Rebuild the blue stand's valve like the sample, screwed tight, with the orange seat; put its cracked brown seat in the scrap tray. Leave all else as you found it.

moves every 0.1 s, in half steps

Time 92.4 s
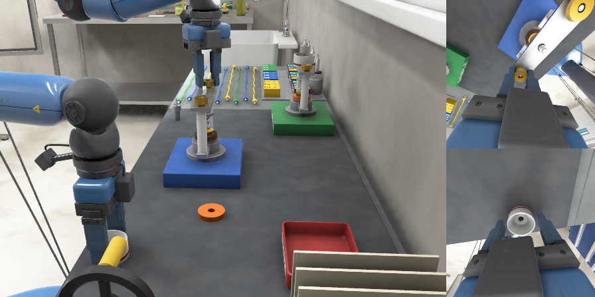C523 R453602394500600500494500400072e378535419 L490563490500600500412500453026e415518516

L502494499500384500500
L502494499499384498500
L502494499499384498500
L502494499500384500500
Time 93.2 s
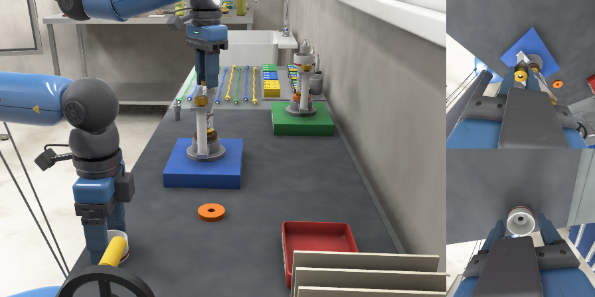C523 R453602394500600500494500400072e378535419 L490563490499600500566500425026e415517516

L501494502502384499500
L501494502502384499500
L500494500500384500500
L500494500499384498500
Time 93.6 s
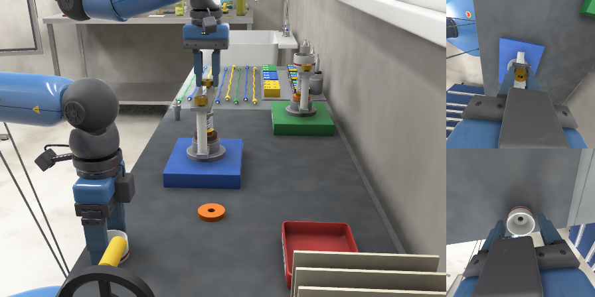C523 R453603394500600500494500400072e378535419 L490563490499600500600501504026e415517516

L500494500500384500500
L500494500500384500500
L500494500500392500500
L500494500500432500500
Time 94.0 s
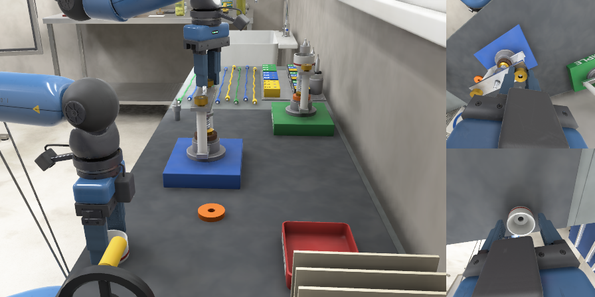C523 R453602394500600500494500400072e378535419 L490563490499600500561501579026e415517516

hold
hold
hold
L498498501
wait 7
L500498500500500500510
hold
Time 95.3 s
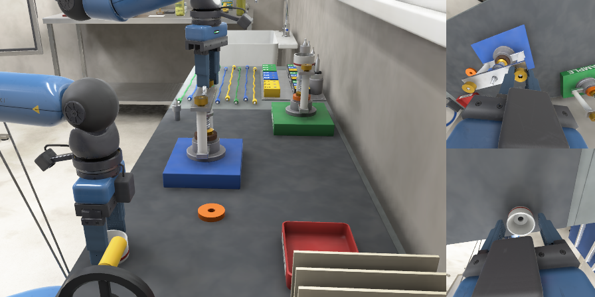C523 R453602394500600500494500400072e378535419 L490563490500600500553501585026e415517516

hold
hold
hold
L498500501
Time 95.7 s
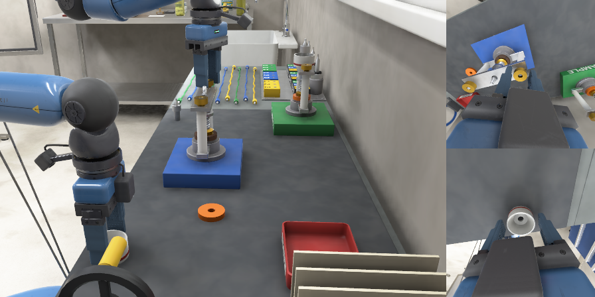C523 R453602394500600500494500400072e378535419 L490562490500600500553500585036e416517516

L498500501500510500500
L498502501500552500500
L500502500500594500500
L499500498500610500500
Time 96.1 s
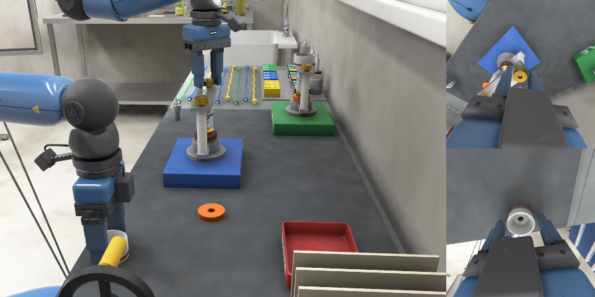C523 R453602394500600500494500400072e378535419 L490563490500600500587500549036e415517516

L499498498500612500500
L500498500500614500500
L500500500499614498500
L498500501499612498500
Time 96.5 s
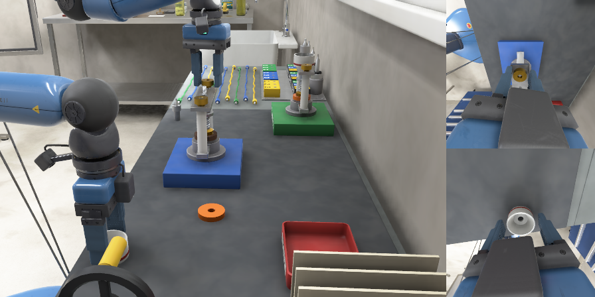C523 R453602394500600500494500400072e378535419 L490563490500600500594500465036e415517516

L498500501500612500500
L500498500500612500500
L500498500500614500500
L500500500502614499500
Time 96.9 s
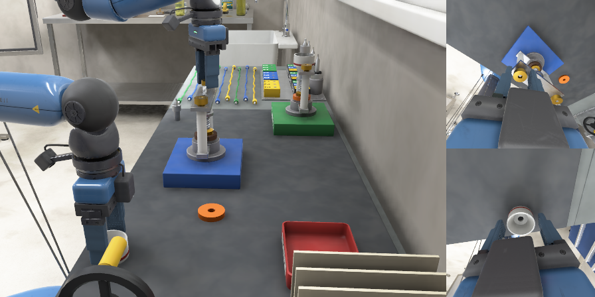C523 R453602394500600500494500400072e378535419 L490563490500600500533500406036e415517516

L500500500502612499500
L500498500500612500500
L498498501500614500500
L498500501500614500500
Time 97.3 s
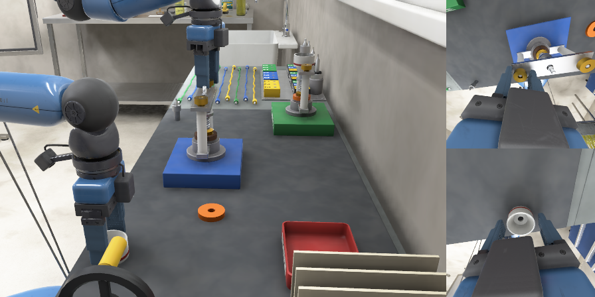C523 R453602394500600500494500400072e378535419 L490563490500600500449500414036e415518516

L500500500500602500500
L500498500500560500500
hold
L500500500
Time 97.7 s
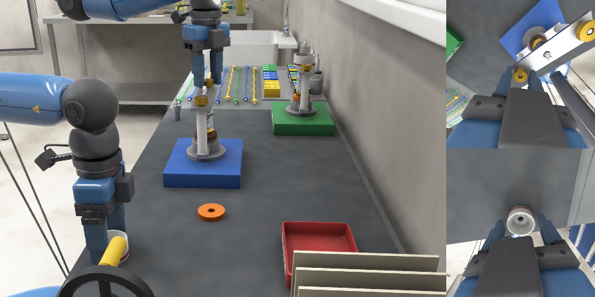C523 R453602394500600500494500400072e378535419 L490563490500600500421500439036e415517516

hold
L500500500500500500485
hold
hold
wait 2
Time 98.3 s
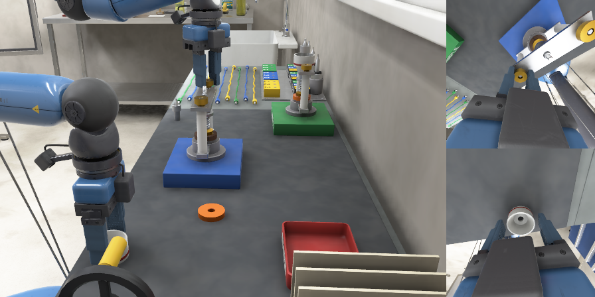C523 R453602394500600500494500400072e378535419 L490563490500600500421500439027e415517516

hold
L500498500500488500500
L500496500500446500490
L500494500500406500500
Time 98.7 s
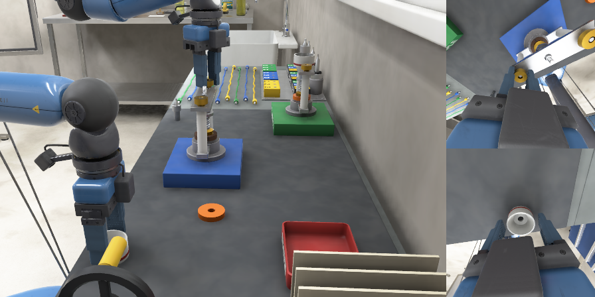C523 R453602394500600500494500400072e378535419 L490563490500600500434500425027e415517516

L500494500500390500500
L500494500500388500500
L500494500500388500500
L500494500500388500500
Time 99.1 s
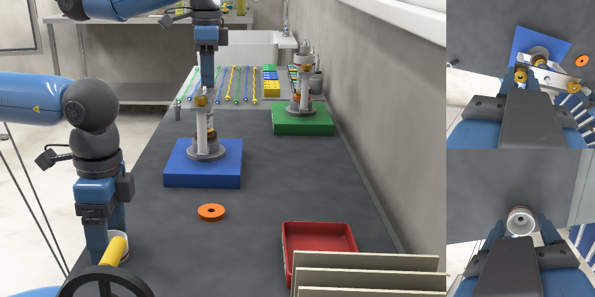C523 R453602394500600500494500400072e378535419 L490563490500600500513500401027e415517516

L500494500500386500500
L499494498500386500500
L497496499500388500500
L498500501500388500500
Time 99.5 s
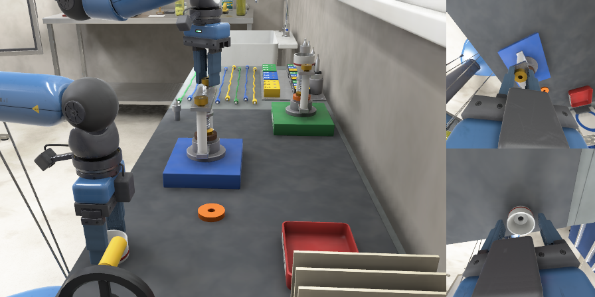C523 R453602394500600500494500400072e378535419 L490562490500600500584500446027e415517516

L500500500498386501500
L500500500500398500500
L499500498500440500500
hold
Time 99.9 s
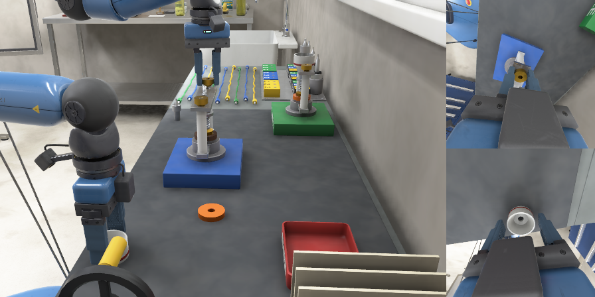C523 R453602394500600500494500400072e378535419 L490562490500600500599500513027e415517516

L500498500
L500498500500500500500
R500494500 L500494500
R502470503500504500500 L498474501
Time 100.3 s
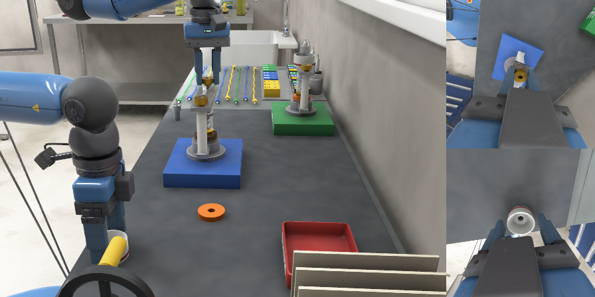C523 R453601394500600500493500400072e378535419 L490561490500600500599500514027e416517516

R504448511500514500500 L496454505499504498500
R516440530500538500500 L488458519498516497500
R525440550500560500500 L479474538499528494500
R534440566500578500500 L469492561500544488500
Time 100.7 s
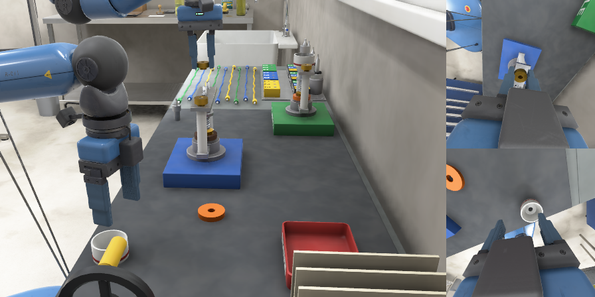C523 R458588402500600500459500409072e379535421 L486553496504600499600496497027e413520518

R539438574500590500500 L460506577501560486500
R540436576500594500500 L454522583504570491500
R539436577502594499500 L453538581508574498500
R539438574502594499500 L455556573508574509500
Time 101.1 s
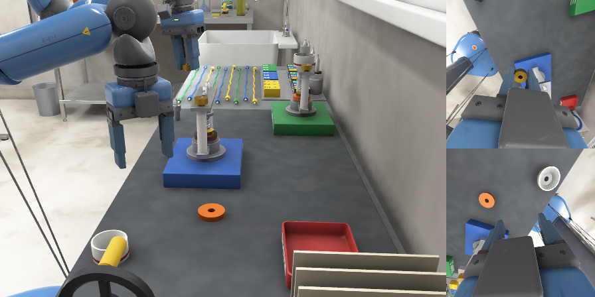C523 R467574419500600500409500458072e387532424 L476560514508600498584492446027e399530527

R541438573502596499500 L459570564508574518500
R542440575503596498500 L465580555507572512500
R543444577502594496500 L470584551503570505500
R544452581502594496500 L471586550500568500500
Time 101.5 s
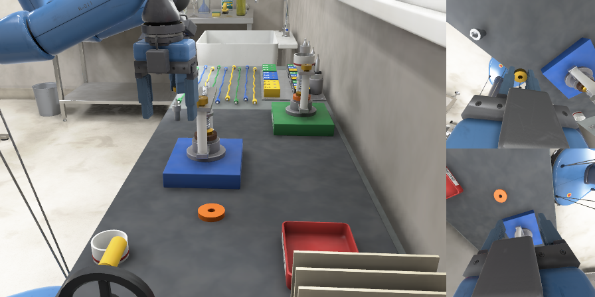C523 R476561436502600500405502530072e398527430 L469578526499600500544500410027e392533532

R543462584503594498500 L470586551501568497500
R542474582502592503500 L470584548502566499500
R540486579501586506500 L475582540500558500500
R532494562501566502500 L485576525500538500500
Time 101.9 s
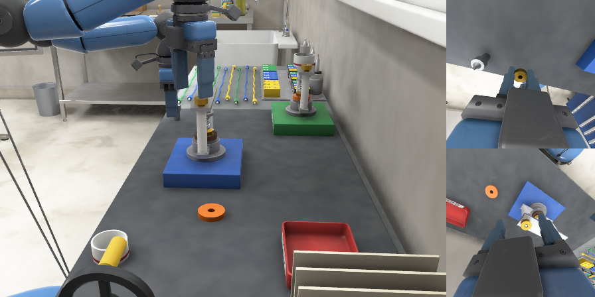C523 R485556454500600500443500582072e409519438 L463597536500600499499499400027e384536535

R522500541500544500500 L494564513502520499500
R511500519502522499500 L498542504
R502498503502506499500 L497522499
R499498498
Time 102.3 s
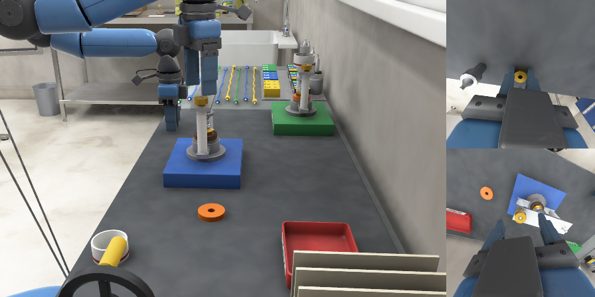C523 R488556458500600500456500590072e412516441 L462606537500600500494500400027e383536535

hold
hold
hold
R500518500500500500472 L500500500500500500530
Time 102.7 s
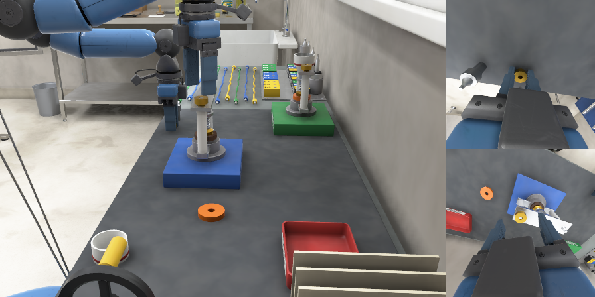C523 R488557458500600500456500590072e412516441 L462606537500600500494500400027e383536535

R500536500
R497534499
R497524499
R500512500
